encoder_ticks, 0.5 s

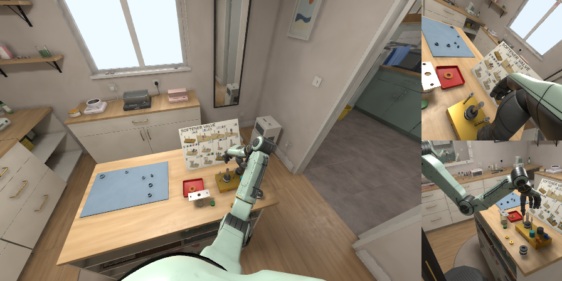R joints 60 31 94 34 -106 -52, 449 -434 196, 0 0 -100, 99 13 0, 82, tips 20 7 149, 27 105 150, 5 110 150, -16 110 145. Torso joints 718. Camera 67 -45 860, 63 -40 -67, -54 -84 -1
2726,2397,3117,2435,845,1457,82,20,7,149,27,105,150,5,110,150,-16,110,145,718

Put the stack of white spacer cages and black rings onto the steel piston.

2765,2327,3202,2352,919,1607,59,19,17,149,27,94,150,5,94,150,-16,95,145,718
